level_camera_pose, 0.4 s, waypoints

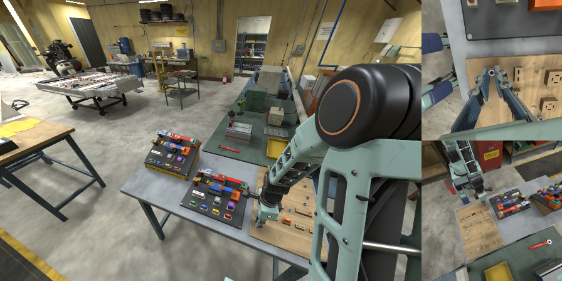R 214 665 290, 0 100 0, 16 0 99, 12. Base. Camera 692, 0 59 81, 100 0 0
R553666322500600500516500599012 B500500500

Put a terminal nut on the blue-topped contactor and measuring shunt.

R552658324500600500508500600000
